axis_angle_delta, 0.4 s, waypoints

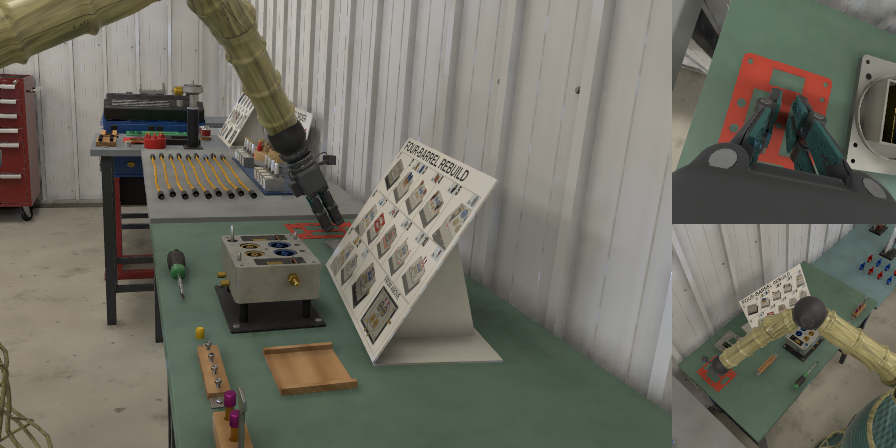R 876 189 28, 50 1 -87, 2 -100 0, 17. Base. Camera 446 -1247 413, 29 92 -26, 96 -28 6

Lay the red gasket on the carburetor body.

position: -1.0 -1.0 2.2; rotation: 0.00 0.04 -1.00 1.5; gripper: 0.0
base: 0.0 0.0 0.0
